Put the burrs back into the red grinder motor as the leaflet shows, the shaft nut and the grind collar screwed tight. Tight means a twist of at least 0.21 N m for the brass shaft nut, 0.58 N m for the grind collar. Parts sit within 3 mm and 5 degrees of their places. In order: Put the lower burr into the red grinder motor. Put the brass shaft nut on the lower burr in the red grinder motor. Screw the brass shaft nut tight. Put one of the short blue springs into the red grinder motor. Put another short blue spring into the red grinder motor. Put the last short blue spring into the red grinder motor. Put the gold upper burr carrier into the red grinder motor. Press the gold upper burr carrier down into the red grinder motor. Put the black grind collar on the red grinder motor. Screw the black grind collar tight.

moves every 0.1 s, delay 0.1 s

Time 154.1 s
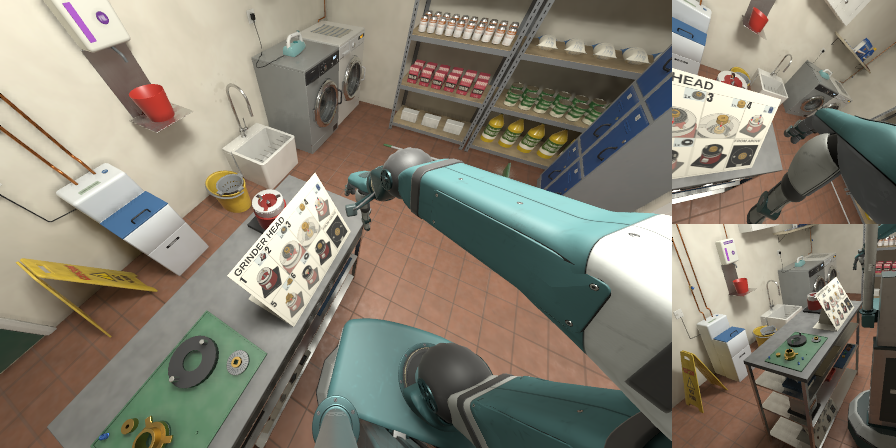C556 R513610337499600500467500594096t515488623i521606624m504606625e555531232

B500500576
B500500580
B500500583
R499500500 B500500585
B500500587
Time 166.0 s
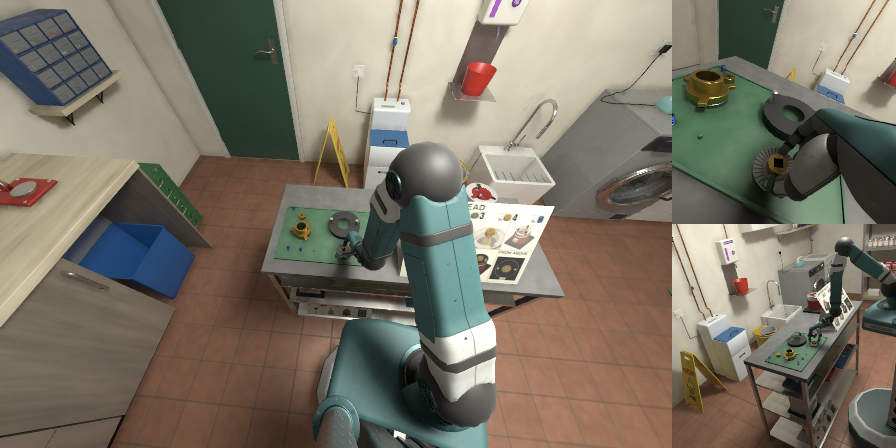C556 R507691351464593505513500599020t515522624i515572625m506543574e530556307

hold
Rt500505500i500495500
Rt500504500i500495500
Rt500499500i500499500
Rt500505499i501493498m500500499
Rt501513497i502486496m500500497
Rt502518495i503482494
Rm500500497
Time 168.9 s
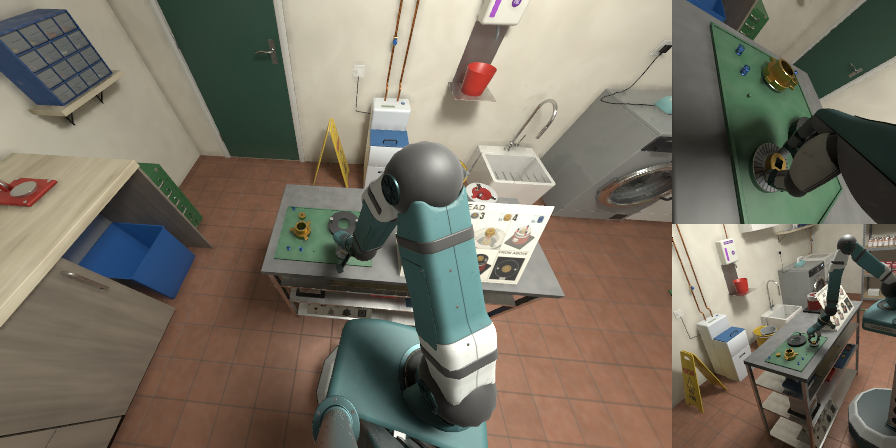C556 R507691351513599509445500583011t517529624i515565625m506545562e527553303

R498500498507486492500
R499496498506489494500
R501489499
R506480503501500499500
R514475509500504500500
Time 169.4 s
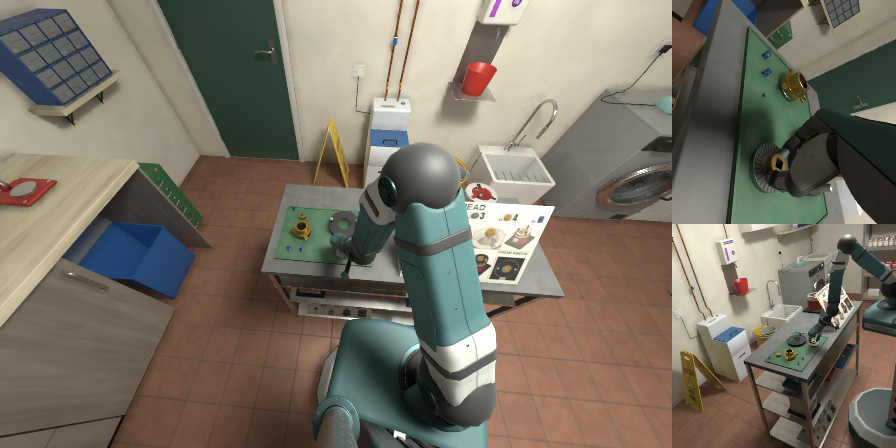C556 R507689351522595522429500570011t514528624i515565625m506545562e527552302

R524472517500508500500
R532471525500511501500
R536472531499512501500
R537474534499512501500
R536474537500511501500
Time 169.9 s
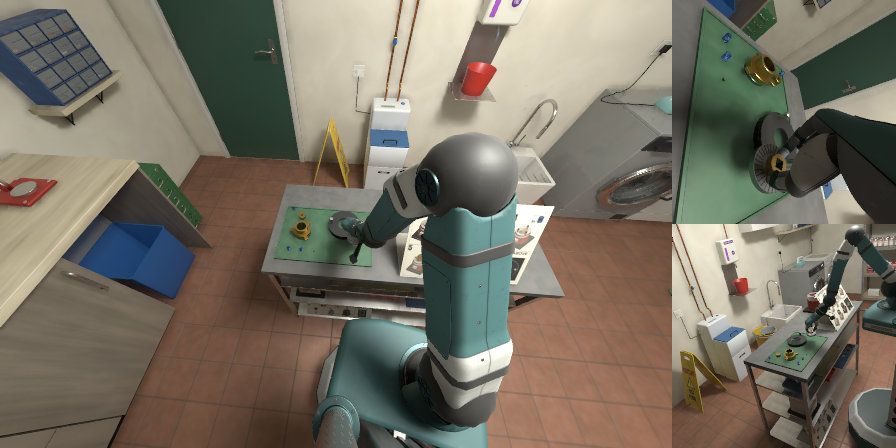C556 R518676360524595518439500579011t514528624i515565625m506545562e536544295

R536474537500511501500
R537473537499511501500
R538474535499511501500t502517495
R540475533500511501500
R543476530500511501500
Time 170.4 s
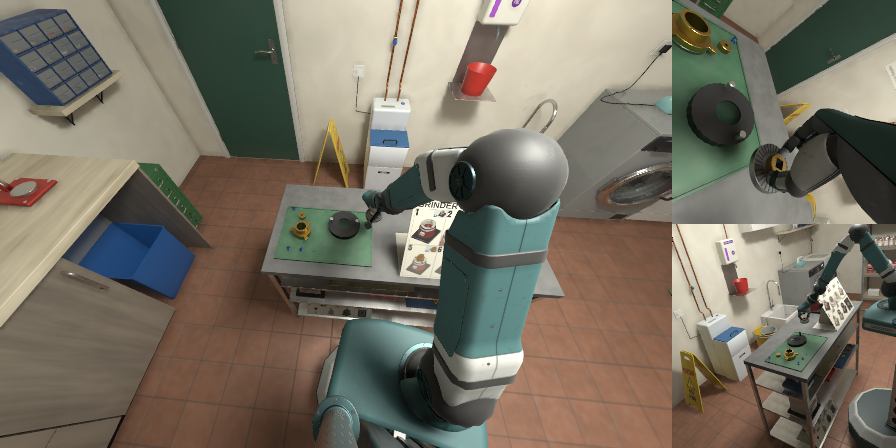C556 R536663378525596512456500590011t514528624i515565625m506545562e545542293

R546478526500512501500
R549480523500512502500
R552484519500512502500
R554487515500512501500
R555491512500512501500
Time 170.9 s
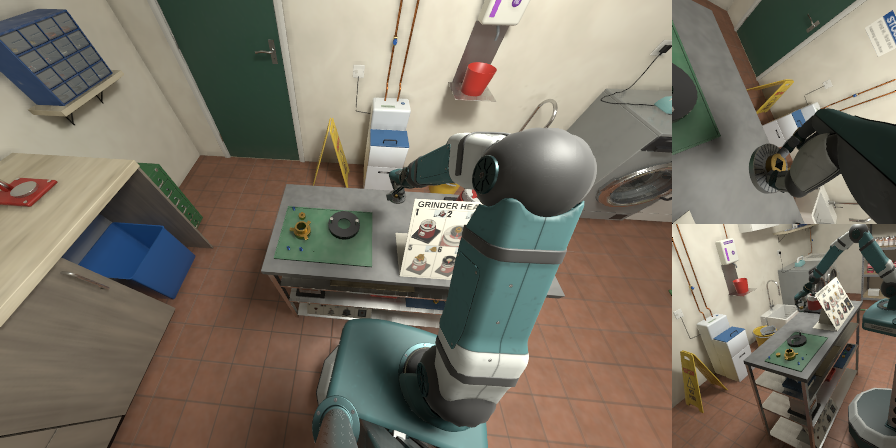C556 R559653391523597506476500597011t514528624i515565625m506545562e552543295

R557494509500513501500
R557497507500512501500
R558498505500512501500
R558500503500512501500
R557501502501511501500
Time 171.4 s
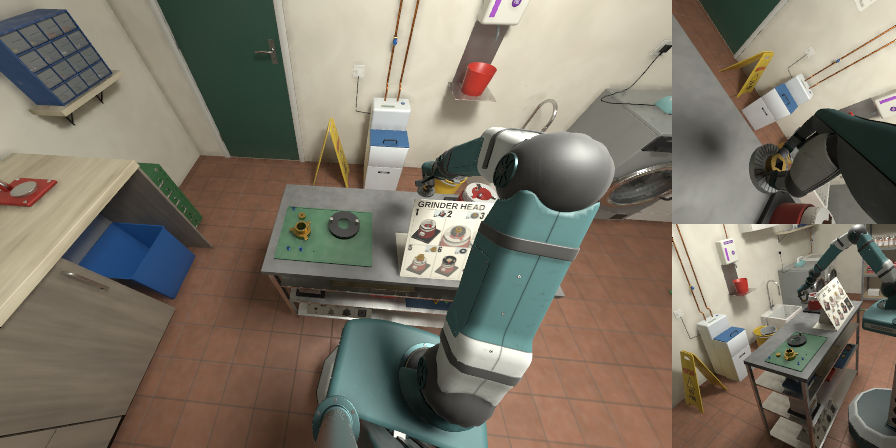C556 R586651396521598500497500600011t514528624i515565625m506545562e562546298

R557501502501511501500
R557500501500511501500
R557500501500510501500
R557499501501509500500
R557498502501509500500
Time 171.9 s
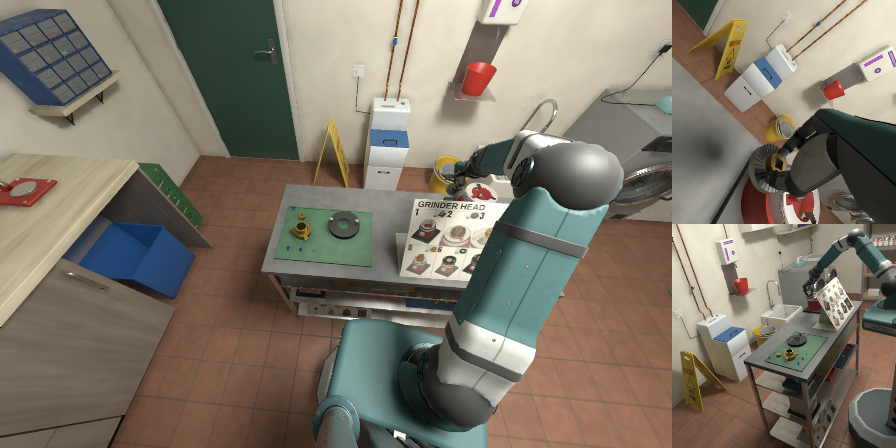C556 R614651397519598496517501599011t514528624i515565625m506545562e573552302

R555498503501509500500
R546500502500507500500
R533504502500505500500
R520504501
R509503500
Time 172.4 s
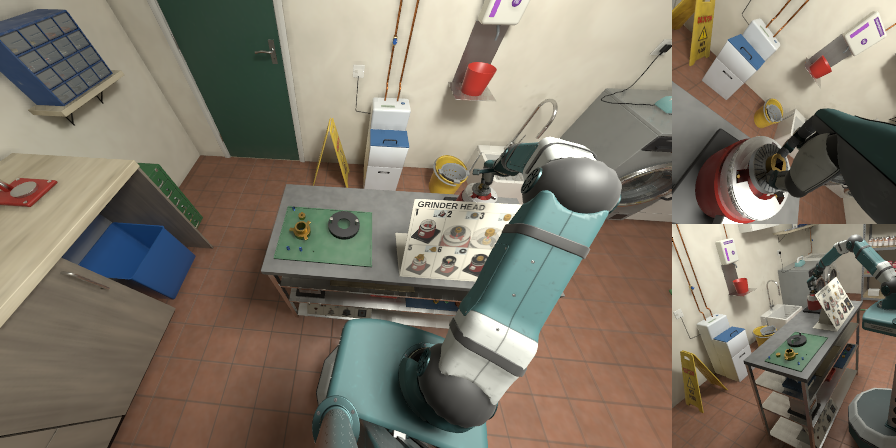C556 R638652399517598494530501595011t514528624i515565625m506545562e583561305

hold
R500499499
hold
hold
hold
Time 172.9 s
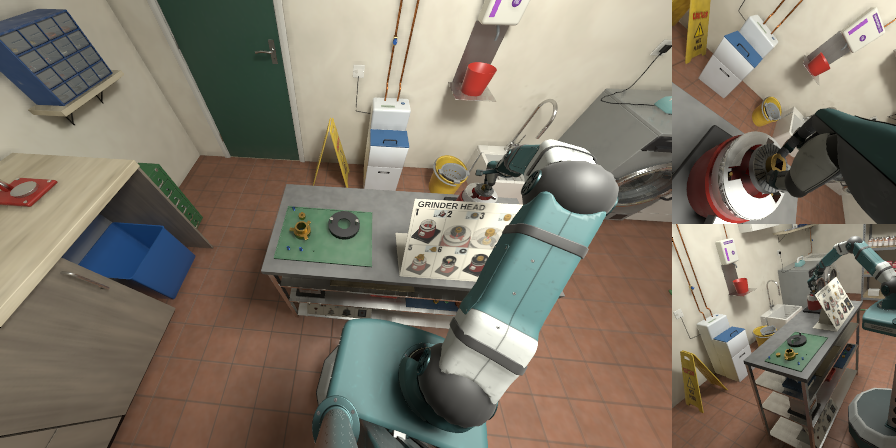C556 R641653399517598494531500595011t514528624i515565625m506545562e585562306

R500500499500501500500
R500502499501501501500
R500504499
R500505500t503518495
R500505500500500500500
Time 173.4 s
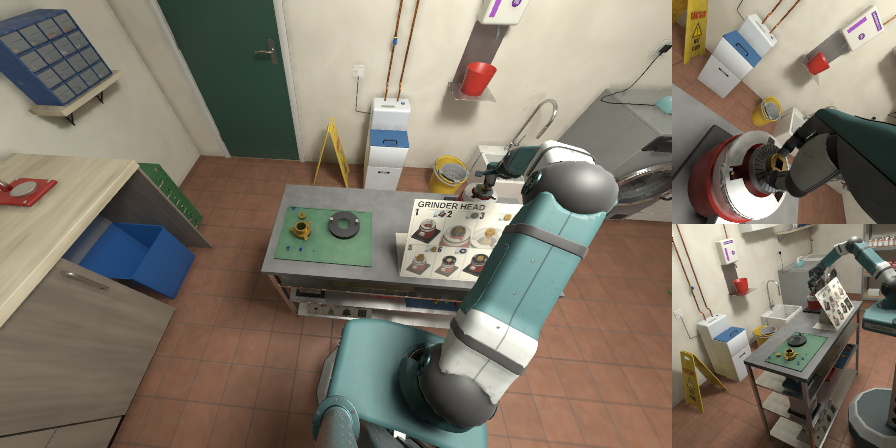C556 R641654399517598495532500595011t514528624i515565625m506545562e585563306

R500504500
R500504500
R500504500
R500505500
R500505500
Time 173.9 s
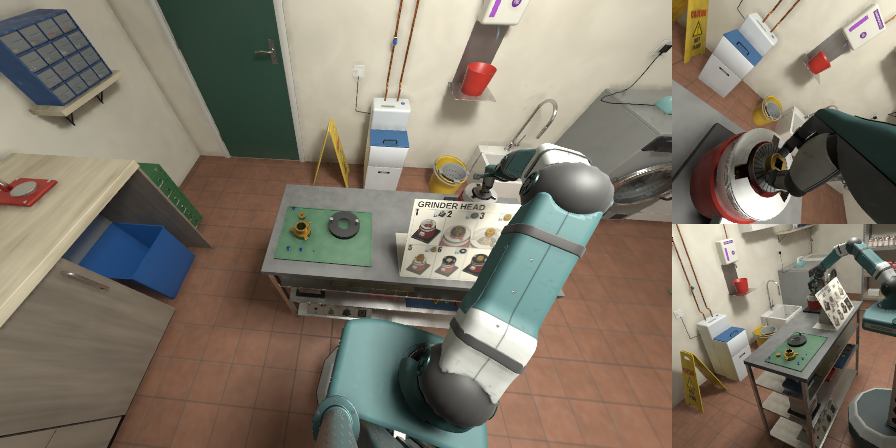C556 R641657399517598494532500595011t516528624i515565625m506545562e585564307

R499505499
R499505500
R500505500
R500505500
R500505500t500518494
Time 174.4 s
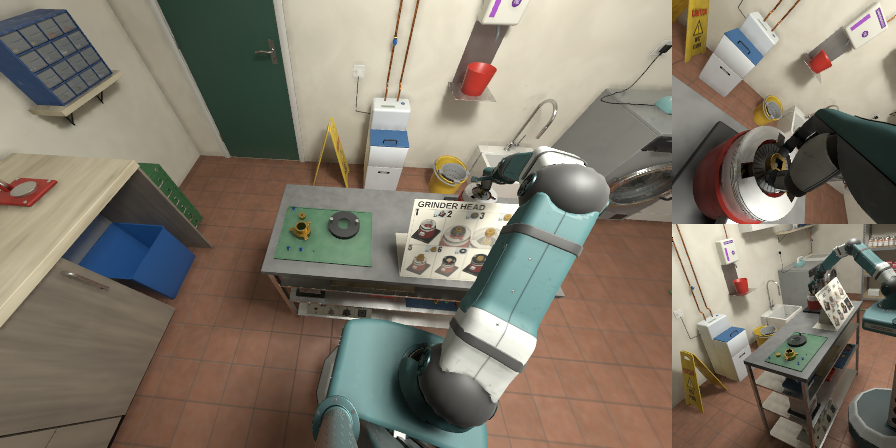C556 R641660399517598494532500595011t516528624i515565625m506545562e586565307

R500505500
R500505500
R500505499
R499505499
R500504500
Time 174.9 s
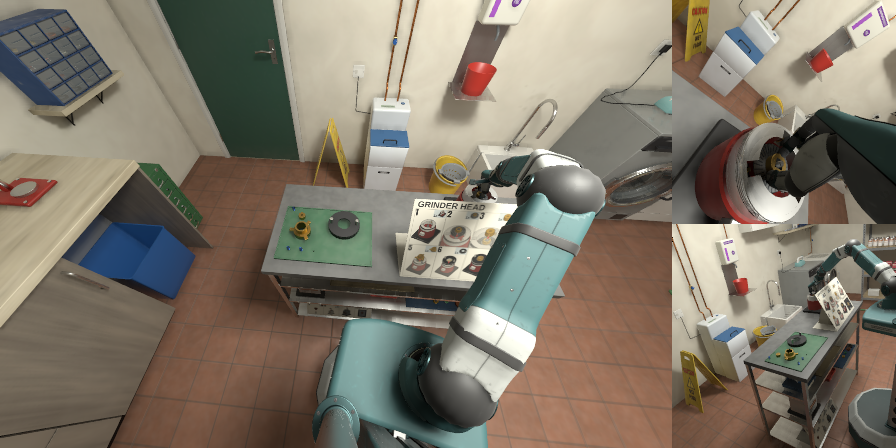C556 R641664399517598494532500595011t515528624i515565625m506545562e586567308

R500502500
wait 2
R500501500t501509498i502491498
Rt500499500i500499500
Rt500498500i500502500
Rt500498500i500503500
hold
Rt500499500
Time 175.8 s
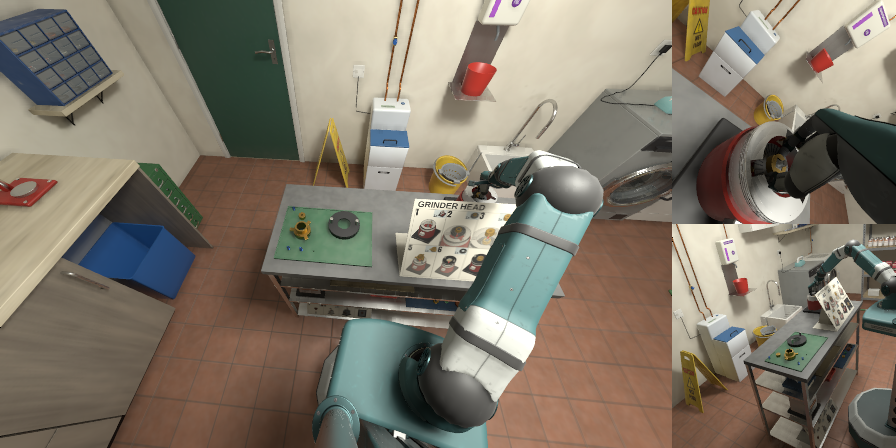C556 R641665399517598495532500595015t515526624i515568625m506545562e587567309

R500496500
R500488500t500498500
R495478500
R486474499500499501500m500499503
R472475499500497501500m500499506
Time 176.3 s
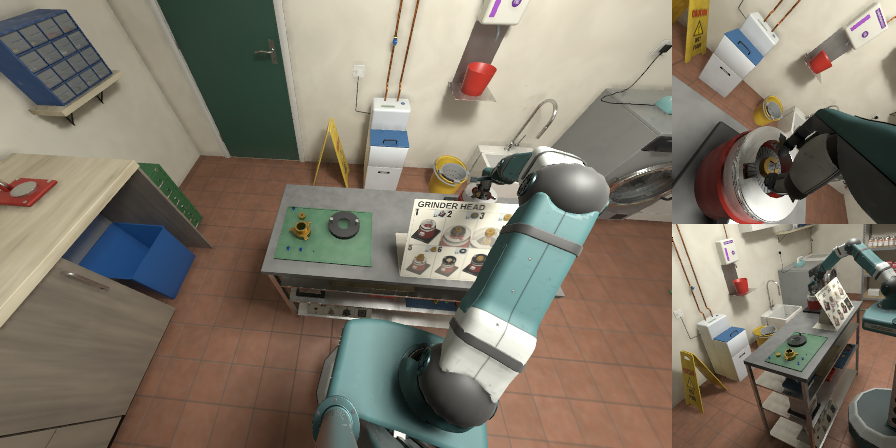C556 R640659399516598495532500595017t515525624i515569625m506545562e586565307

R459480499501496501500
R449489500501496502500m500500506
R445498500501496503500m500500502
R444505501500495503500m500500502
R444508501500494503500m500500502
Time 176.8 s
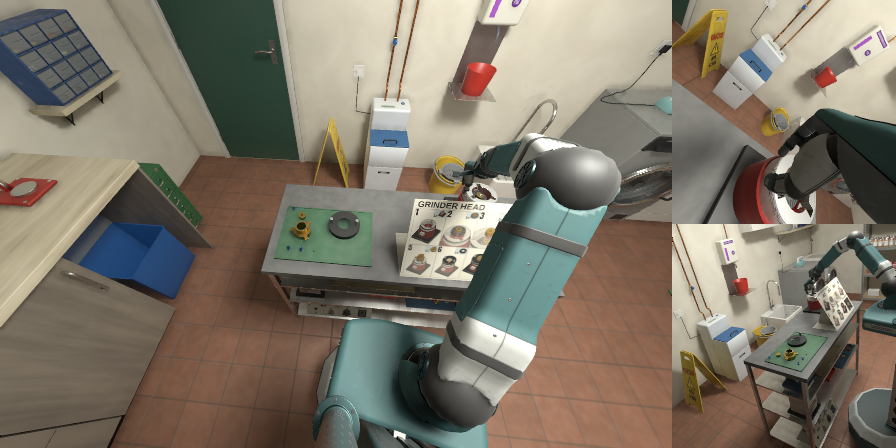C556 R617653398514599498525499597016t515525624i515569626m506543570e576555303

R443510501500494503500
R443510501500493502500m500500502
R443510501500493502500m500500502
R443509501500492502500m500500502
R442509500500492502500
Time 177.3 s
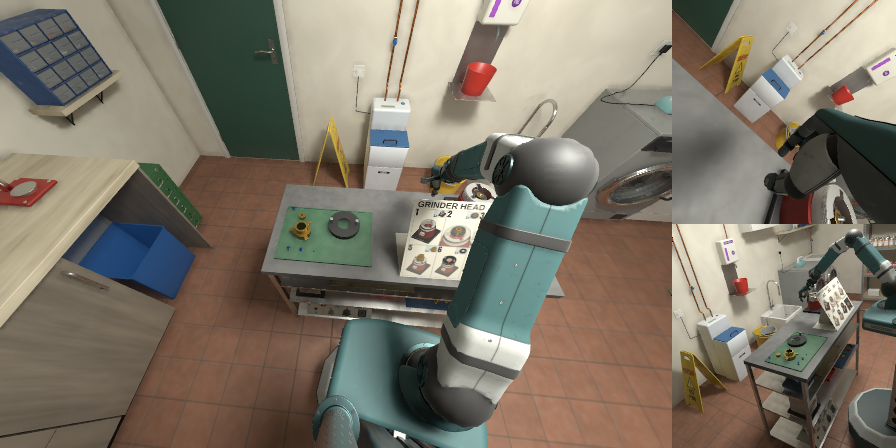C556 R589658398510599499513499599016t515525624i515569626m507543573e566551303

R442510500500492502500
R443510501500492502500
R443510501500492502500
R442510500500491502500
R442510500500491502500
